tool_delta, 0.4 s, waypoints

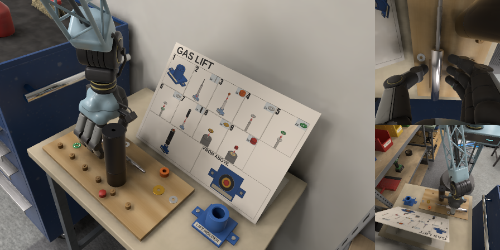R -154 591 597, 0 100 1, -64 0 -77, 44, tips 0 -35 176, 30 32 178, 0 32 178, -30 32 178. Camera 1393, 7 65 76, 99 -11 0

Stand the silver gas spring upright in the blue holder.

R500500508500500500501t500500500i500500500m500499500r500500500
